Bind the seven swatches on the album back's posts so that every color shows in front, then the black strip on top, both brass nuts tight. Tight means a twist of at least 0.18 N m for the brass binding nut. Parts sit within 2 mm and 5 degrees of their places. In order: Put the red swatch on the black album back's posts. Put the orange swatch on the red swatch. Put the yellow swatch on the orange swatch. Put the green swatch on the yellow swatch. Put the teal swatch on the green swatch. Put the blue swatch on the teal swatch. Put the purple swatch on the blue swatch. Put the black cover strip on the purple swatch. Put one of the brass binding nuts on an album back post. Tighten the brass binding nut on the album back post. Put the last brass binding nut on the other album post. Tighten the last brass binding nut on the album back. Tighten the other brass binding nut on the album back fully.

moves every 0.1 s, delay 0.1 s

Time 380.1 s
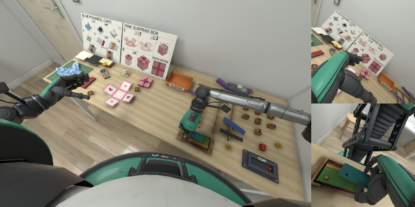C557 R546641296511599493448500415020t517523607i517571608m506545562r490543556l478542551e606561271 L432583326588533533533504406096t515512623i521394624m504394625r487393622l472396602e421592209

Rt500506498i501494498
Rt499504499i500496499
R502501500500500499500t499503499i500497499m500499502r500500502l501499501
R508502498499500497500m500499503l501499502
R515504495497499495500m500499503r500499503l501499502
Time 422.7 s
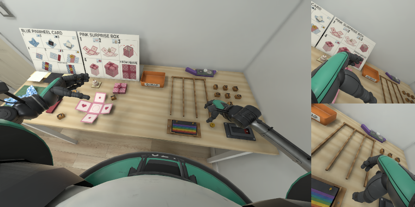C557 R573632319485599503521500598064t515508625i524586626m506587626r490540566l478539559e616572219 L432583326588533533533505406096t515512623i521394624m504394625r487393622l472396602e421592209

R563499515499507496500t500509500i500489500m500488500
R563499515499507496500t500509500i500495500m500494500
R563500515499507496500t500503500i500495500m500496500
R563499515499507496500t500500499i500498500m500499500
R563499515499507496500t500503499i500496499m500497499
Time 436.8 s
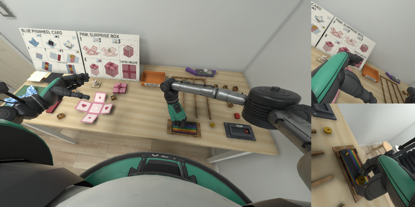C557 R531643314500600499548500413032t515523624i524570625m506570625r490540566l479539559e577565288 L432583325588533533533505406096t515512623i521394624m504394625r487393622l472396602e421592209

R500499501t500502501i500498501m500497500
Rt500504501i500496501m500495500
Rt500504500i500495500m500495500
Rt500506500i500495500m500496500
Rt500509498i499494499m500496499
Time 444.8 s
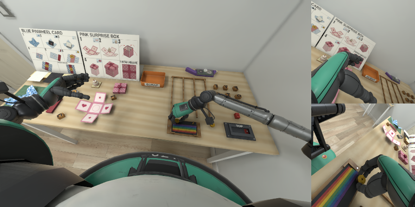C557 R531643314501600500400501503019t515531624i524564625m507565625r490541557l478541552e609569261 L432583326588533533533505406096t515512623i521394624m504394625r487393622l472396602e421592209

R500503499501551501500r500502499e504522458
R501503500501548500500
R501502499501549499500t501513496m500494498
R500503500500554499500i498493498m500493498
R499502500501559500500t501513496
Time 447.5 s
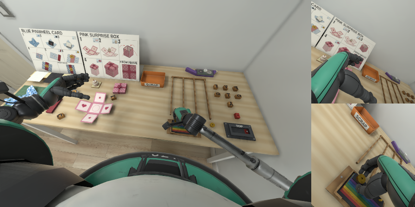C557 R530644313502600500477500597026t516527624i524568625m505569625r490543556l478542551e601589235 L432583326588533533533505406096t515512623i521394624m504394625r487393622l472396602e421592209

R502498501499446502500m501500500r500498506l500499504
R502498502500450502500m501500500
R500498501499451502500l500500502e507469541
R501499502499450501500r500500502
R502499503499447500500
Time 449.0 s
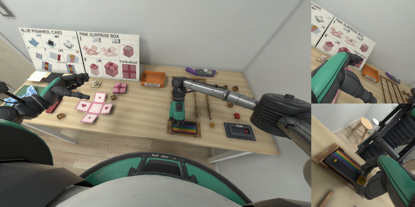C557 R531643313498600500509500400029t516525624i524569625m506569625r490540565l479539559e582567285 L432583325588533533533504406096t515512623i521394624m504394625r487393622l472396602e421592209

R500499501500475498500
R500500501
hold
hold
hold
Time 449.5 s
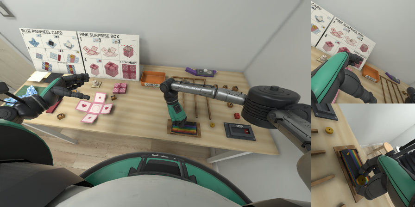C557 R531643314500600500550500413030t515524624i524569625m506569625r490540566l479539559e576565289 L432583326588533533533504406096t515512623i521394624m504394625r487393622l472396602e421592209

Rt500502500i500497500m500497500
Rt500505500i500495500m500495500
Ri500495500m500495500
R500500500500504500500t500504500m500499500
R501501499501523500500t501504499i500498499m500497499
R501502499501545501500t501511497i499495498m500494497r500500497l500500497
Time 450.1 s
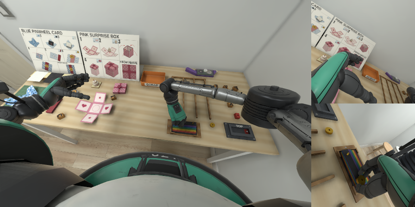C557 R531643314500600500548500412022t515528624i524564626m506566626r490540566l479539559e576565289 L432583326588533533533505406096t515512623i521394624m504394625r487393622l472396602e421592209

R502502499500557501500l501500497e527509484
R502502499500560501500t502513497i499495499m499494498r500500497
R501502499500560500500t503515495i499494498m499493497r500500497l501501498
R501502499500560500500t504517495i499492498m499491497l500500498e541506469
R501502499500560501500t504519493i499492497m500490496r499500497l500500498
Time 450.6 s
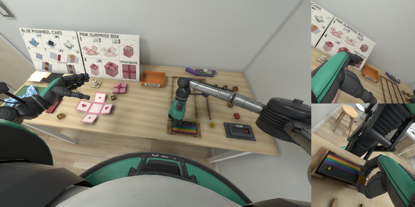C557 R531644314500600500460500409019t514530624i524563625m506564625r491540562l479540556e589569280 L432583326588533533533505406096t515512623i521394624m504394625r487393622l472396602e421592209

R501501499501561501500t503520493i498491497m500489496r499500497l500500498
R501501499501561501500i498491497l500501498
R501501500501560501500r500501497l500501498e533494462
R501501500501555501500l500501498
R500501499501549501500t503518494m500489496e516504466
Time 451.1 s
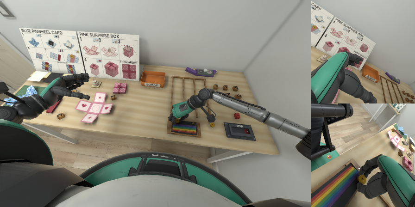C557 R531644313501600500400501491018t514531623i523563624m506565625r490540558l478541553e608569261 L432583326588533533533505406096t515512623i521394624m504394625r487393622l472396602e421592209

R500502500501547500500t503516495i499491498m500490496r500501499l500501499e508514465
R501501500501547500500i499492498
R501501499501547500500t503515496m499491497r500502499
R500502499501550500500t502513496i498493498
R500502500501556499500t502512496m499492497
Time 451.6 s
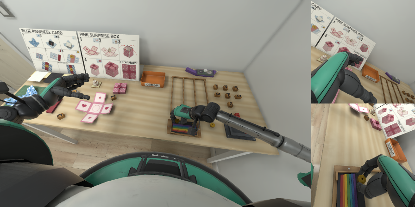C557 R530644313500600499427500568018t515531623i524563625m506565625r490542556l478542551e612574246 L432583326588533533533504406096t515512623i521394624m504394625r487393622l472396602e421592209

R500501500501560499500i499494498
R500501500501561499500t502513496i499493498
R500500500501561499500t502516495i499491497m500491496
R500500501501561499500t502518494m500490496e437534498
R500500501500561499500t501520494i498489497m500489496
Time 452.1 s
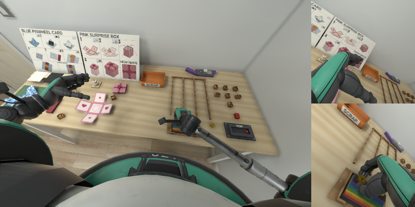C557 R530644314499600500519500598018t516530623i524563625m506564625r490543556l478542551e592595234 L432583326588533533533505406096t515512623i521394624m504394625r487393622l472396602e421592209

R500500500500559499500m500489496
R500499499500541499500
R500500499500518498500t502518495i499492498m499491497
R500500499500504499500t502514496i499494498m499492497
Rt502511497i499495499m500493498
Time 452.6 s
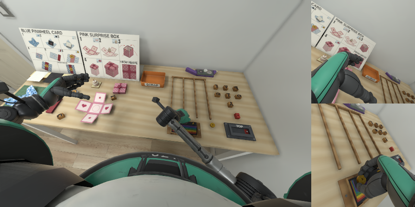C557 R530643314500600500584500555018t514530624i524562625m506564625r490543556l478542551e567603237 L432583325588533533533504406096t515512623i521394624m504394625r487393622l472396602e421592209

Rt502509497i499496498m500494498
R500499499t500504499i500498499m500498499
R500498499499498500500t499500500i500499500m499500500
R501499499499481500500t499499500i500501500m500501500e523496498
R501500500500459500500t500499500i500501500m500501500
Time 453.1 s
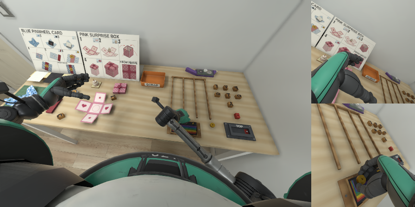C557 R530643314500600500584500555020t515529624i524564625m506565626r490543556l478542551e567603237 L432583325588533533533504406096t515512623i521394624m504394625r487393622l472396602e421592209

R502500499500444500500t500498500i500502500m500502500
R501500499500440500500t500497500i500503500m500503500e567473496
R501500499500440501500
R500500499499440501500i500503500r500499502l500499501
R500499499499439501500m500501500r500498504l501498503
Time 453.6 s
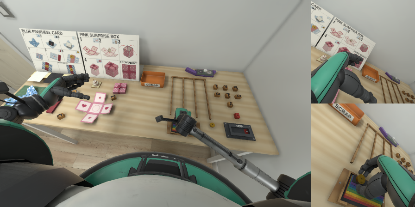C557 R530644314501600500510500599027t515525624i524567625m506568626r490543556l478542551e594593235 L432583326588533533533505406096t515512623i521394624m504394625r487393622l472396602e420592209

R501498500499440501500r500499503l500499502
R502498501500445502500r500499506l501499505
R502498502500450502500i499500500
R501499502500453502500r500499505l500500503e510471534
R501499502499454501500l500500502
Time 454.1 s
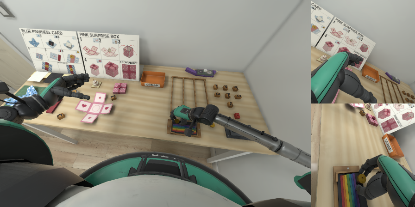C557 R531644313502600500422501563029t514525624i524569625m506569626r490541563l479540557e612574246 L432583326588533533533505406096t515512623i521394624m504394625r487393622l472396602e421592209

R500499502499454501500
R499499500499450501500
R499499499499445501500l500499501
R499500497498441500500
R500499500499440500500m501501500
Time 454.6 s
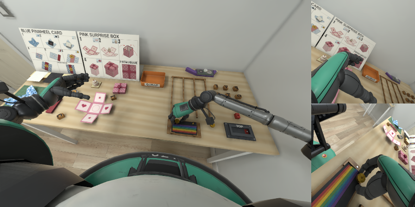C557 R531644313501600501402501481030t515525624i523570626m506569625r490540565l479539559e607570262 L432583325588533533533504406096t515512623i521394624m504394625r487393622l472396602e421592209

R499499500499440500500
R499499501499441500500r500500501e459495537
R499499501500441499500e459488536
R500499502500440498500
R500498502500440498500
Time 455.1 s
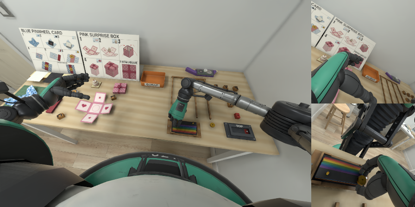C557 R531644313499600500468500405030t515525624i523569625m507569625r490540566l478539559e588569280 L432583325588533533533504406096t515512623i521394624m504394625r487393622l472396602e421592209

R499499501500440499500e470490519
R498498502501440499500e477485517
R498498502501441499500e482478517
R499498501500455498500
R500499501500477499500
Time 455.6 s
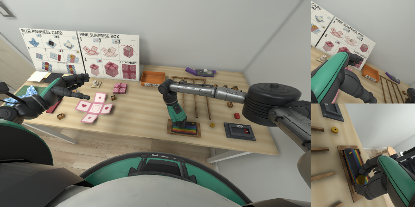C557 R530643314499600500566501425030t515525624i523569625m507569625r490540566l478539559e575562291 L432583326588533533533504406096t515512623i521394624m504394625r487393622l472396602e421592209

hold
hold
Rm500499500
Rt500504500i500495500m500495500
hold
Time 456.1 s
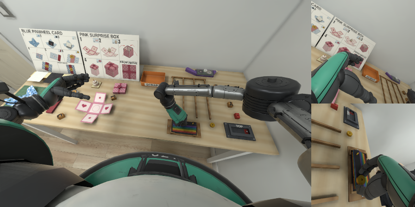C557 R530643314500600500580500440030t515525624i523569625m507569625r490540566l478539559e574559292 L432583326588533533533505406096t515512623i521394624m504394625r487393622l472396602e421592209

Rt500504500i500495500m500495500
R500500499500504500500i500499499m500498499
R501501499500524500500t501511497i500495498m499494497r500500498l501501499
R501502499500545500500t502518494i499492497m499491496r500500497l501501497
R502503499500557500500t502519494i499492498e515510491
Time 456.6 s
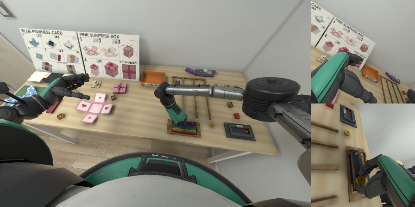C557 R530643314500600500572500431021t515528624i524564625m506564625r490540566l479539559e574561291 L432583326588533533533505406096t515512623i521394624m504394625r487393622l472396602e421592209

R502503499500560500500t503521493i498490497m500491497r500500497l501500497
R502503499500560500500t503523492i498489497r500500497
R502503499500560501500t504523491m500490496r500500497l500500498
R502503498501560501500t505523492r500500497l500500498e541506474
R502503498501560501500t505521493i499490497m499491497l500500498
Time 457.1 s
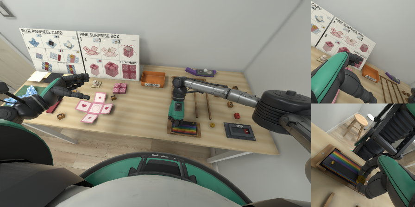C557 R531644314500600500478500403018t513530623i523563625m506563624r491540561l479540555e586566284 L432583326588533533533505406096t515512623i521394624m504394625r487393622l472396602e421592209

R502503499500560500500t504519493i499491497m499492497r500501497l500501498
R502503499500560501500t504518494i499492497m500493497l500501498e541501463
R502503499501560501500t504516495i498492498m500494498
R502503499501559500500t504515496i498492498r499501499l500501499
R502503499501555501500
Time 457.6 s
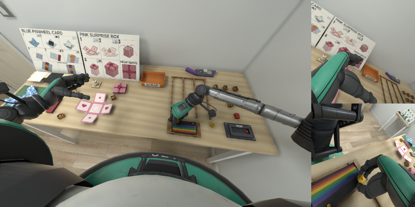C557 R531644314501600500404501471018t514531623i524564625m506564624r491541557l479541552e606566268 L432583326588533533533505406096t515512623i521394624m504394625r487393622l472396602e421592209

R501503498501551501500t503515495i499490497r499501499e518505466
R500503498501548501500r500501499e507522459
R500503498500548500500e497535454
R501503498500549500500t503518494i498490497m500493497r500501499
R500503498501553499500t503519494m500492497e480538463
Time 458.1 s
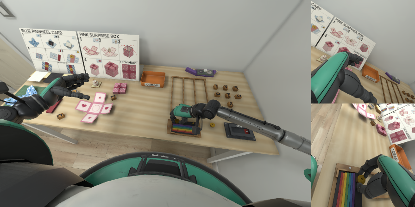C557 R530643313500600499418500557018t515530623i524564625m506563624r490542556l478541551e613572249 L432583326588533533533505406096t515512623i521394624m504394625r487393622l472396602e421592209

R500503499501557499500i498489497
R500502499501560499500t504520493r500501500
R499502500501561499500
R499502500501561499500t504519493e439538490
R499501500500560499500t503519494
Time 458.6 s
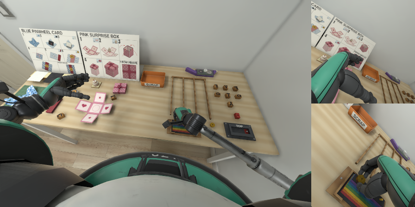C557 R530643314499600500503500600018t515531623i524564625m506563624r490543556l478541551e596592234 L432583326588533533533505406096t515512623i521394624m504394625r487393622l472396602e421592209

R499501500500560499500
R499501500500557499500t503517495i498490497m500493498e438516513
R499501500500537498500t503516495i498491497m500494498
Rt503515495m500495498
R500501499499503499500t503514496i498492497
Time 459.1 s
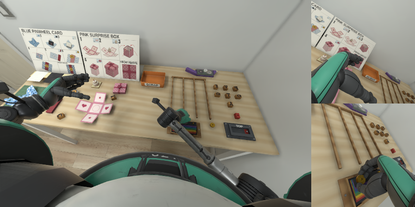C557 R530643314499600501583500556018t514531623i524564625m506564625r490543556l478541551e568603236 L432583326588533533533504406096t515512623i521394624m504394625r487393622l472396602e421592209

hold
Rt503516495i499490497m500494498
Rt502513496i499492498m500495498
R500500500t501505499i500497500m500498500
R500499500500496500500t500499500i500501500m500501500
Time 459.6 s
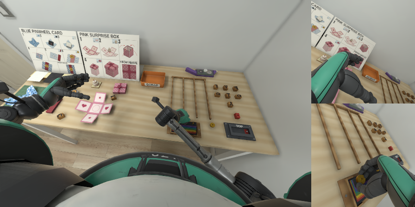C557 R530643314500600500584500554019t515530623i523565625m506564624r490543556l478541551e566603237 L432583326588533533533505406096t515512623i521394624m504394625r487393622l472396602e421592209

R500499500500476500500t500499500i500501500m500501500
R500500500500454500500t500498500i499502500m500502500e554488493
R501500499500442500500t500498500i499502500m500502500
R501500499499439500500m500502500
R501500499499438501500i500500499e564464503
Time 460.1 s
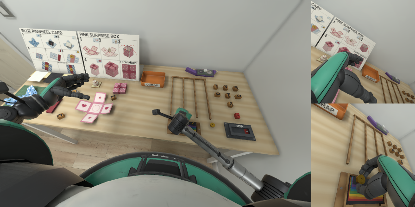C557 R530643314501600500536500593025t515527624i523567625m506566625r490543556l478541551e583599235 L432583326588533533533505406096t515512623i521394624m504394625r487393622l472396602e421592209

R501500500499439501500t500498500i501500500m500502500r500499502l500499502
R501499499500440501500r500500503l500499504
R501499500500442501500
R502498501500447502500i500501500r500500503l501499504
R502499501499452502500
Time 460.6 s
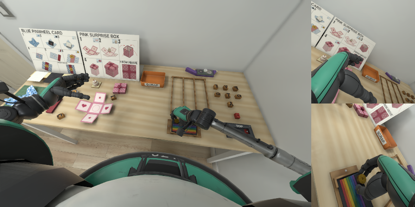C557 R530644313502600500437501578028t515525624i524569625m506569625r490543559l478540555e609580241 L432583326588533533533505406096t515512623i521394624m504394625r487393622l472396602e421592209

R502499501499454501500e507473534
R501499501499454501500r500499501
R501499502499453501500r500499501
R499499501499449501500r500499501
R499499500499444500500r500499501
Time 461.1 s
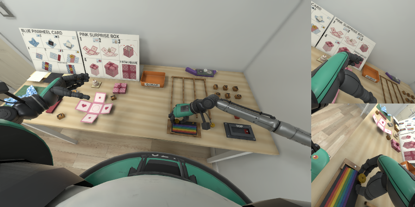C557 R531644313501600500400501507029t515525624i524570625m506569625r490542562l479540557e611569256 L432583325588533533533505406096t515512623i521394624m504394625r487393622l472396602e421592209

R499499500499440500500r500499501
R499499500499439500500
R499499501499439500500r500500502l500500501
R499499501499439499500e458492538
R499499501499439499500r500500502l500500502e459487536
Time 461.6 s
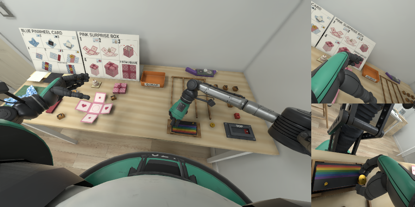C557 R531644313499600500444500417029t515525624i524569625m506569625r490541564l479540558e595571274 L432583325588533533533504406096t515512623i521394624m504394625r487393622l472396602e421592209

R500498501500439499500t500499501
R500498501500454499500r500500501
R500499500500477498500
Rr500500501
R500500500
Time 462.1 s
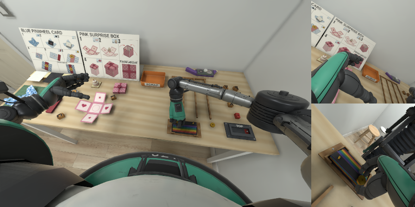C557 R531644314500600500515500401030t515524625i524569625m506569625r490541565l479540559e581566286 L432583325588533533533505406096t515512623i521394624m504394625r487393622l472396602e421592209

R500499501500500500500t500501500i500501501
Rt500506500i500496501m500496501
hold
Rt500505500i500493500m500495500
Ri500496499
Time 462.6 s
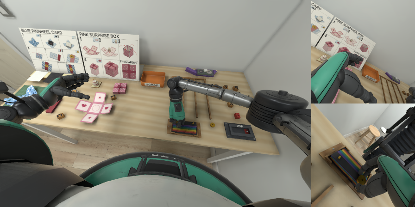C557 R531643314500600500515500401022t515529625i524566626m506566626r490541566l479540559e580566286 L432583325588533533533504406096t515512623i521394624m504394625r487393622l472396602e421592209

Rt501513496i499493498m500493497r500500499l500500499
Rt502526490i498488495m500487494r500500497l500500497
R500500499500513500500t503532486i498485495m499484493
R500501499500534500500t502523492i499490497m499488495r500500497l501501497e517503490
R501502499500549500500t502521492r500500497l501501498
R501502499500553501500t502524490i498490496m500487494l501501498
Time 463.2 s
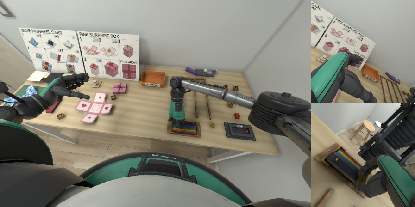C557 R531644314500600500494500400016t516532624i524561625m506565625r490541563l479540556e583567284 L432583325588533533533504406096t515512623i521394624m504394625r487393622l472396602e421592209

R501502499500554501500t502525490i498489496r500500497l500500498
R501502499501554500500t502527489m500486494l500500498e538503469
R501501499501554500500i498488496r499500497l500500498
R501501500501554501500t503527489m500485494l500501498
R501501500500542501500r500501498
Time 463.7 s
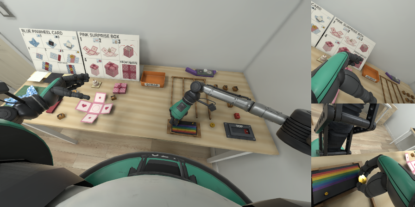C557 R531644313501600500416501446016t515532624i524561625m506565625r490541559l479541553e601569271 L432583326588533533533505406096t515512623i521394624m504394625r487393622l472396602e421592209

R501501500500521501500
hold
Rt503525490i498489496r499501499l500500499
hold
R501501501501513500500t503524490i498490496m498486494r500501499
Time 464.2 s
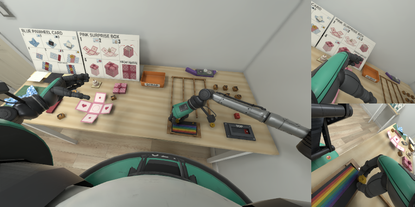C557 R531644313500600499402499481016t515532624i524561625m507565625r490542557l478542551e607569263 L432583326588533533533505406096t515512623i521394624m504394625r487393622l472396602e421592209

R501501501501534499500
R500501501501536500500e516494482
R500501501501520501500t502525490i497487496m500485494r500501500
Rt503528488i497486495m500484493
Rt503529488m500483493
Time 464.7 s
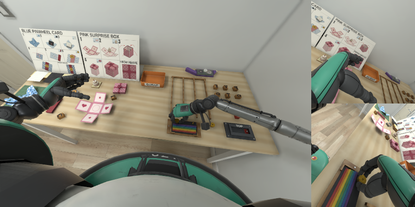C557 R531644314499600500402499518016t516532623i524562625m506565625r490543556l478541551e612568258 L432583326588533533533505406096t515512623i521394624m504394625r487393622l472396602e421592209

hold
Rm499484493
R501501501500512499500
R501502500500529499500t501527488i498487495m499485493e504508480
R501501500500532500500e502514475
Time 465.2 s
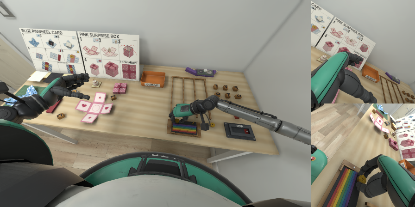C557 R531644313500600500403500524016t517532624i523562625m505565625r490543556l478541551e613567257 L432583326588533533533505406096t515512623i521394624m504394625r487393622l472396602e421592209

R501501500501519500500
hold
Rt502528488i498486495m500484493
hold
Rt502529488m500483493
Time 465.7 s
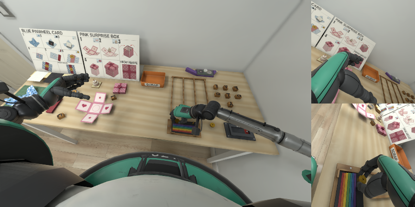C557 R530644313500600500414499551016t516532623i523562625m505565625r490543556l478541551e613571250 L432583326588533533533505406096t515512623i521394624m504394625r487393622l472396602e421592209

R501501501500511500500e497510490
R501502500500529499500e492522476
R501501500500533500500
R502501501500520500500t502528488
R502501501500507499500
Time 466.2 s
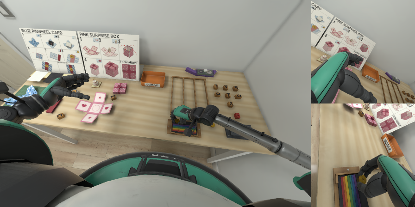C557 R530644313499600500432500574016t515532623i523562625m505565625r490543556l478541551e611577243 L432583326588533533533505406096t515512623i521394624m504394625r487393622l472396602e421592209

Rt502527489i498487496m500484493
hold
hold
R501502500500519499500t501526490
R501501501500535500500
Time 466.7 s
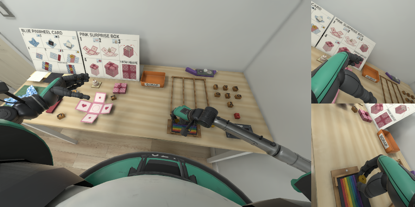C557 R530644313500600500437500578016t515532623i523562625m505565625r490543556l478541551e610578242 L432583326588533533533505406096t515512623i521394624m504394625r487393622l472396602e421592209

R502501501501530500500t501525490i499488496m500485493
Ri499489496
R503501500500503499500t503524490i498490496
Rt503524491m499485494
Rt503523491
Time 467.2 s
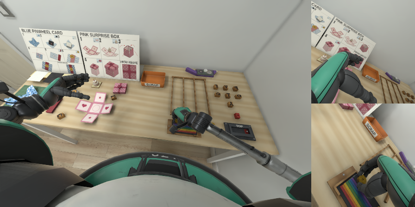C557 R530644313499600500467499594016t514532624i524561625m506565625r490543556l478541551e605585237 L432583326588533533533505406096t515512623i521394624m504394625r487393622l472396602e421592209

R502501500500504499500t503525490i498489496m499484493
R502501500500520499500
R502501500500534499500t503526489i498488496
R502501500500528500500
R502501500500513499500
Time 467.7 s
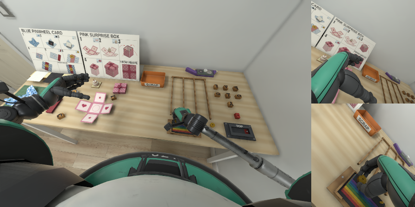C557 R530644313499600500491500600016t514532624i524561625m506566625r490543556l478541551e599590234 L432583326588533533533504406096t515512623i521394624m504394625r487393622l472396602e421592209

hold
hold
R503499500t503520493i498491497m500487495
R502498500t501507498i499497499m500496498
R502498500t500499500i500501500m500501500
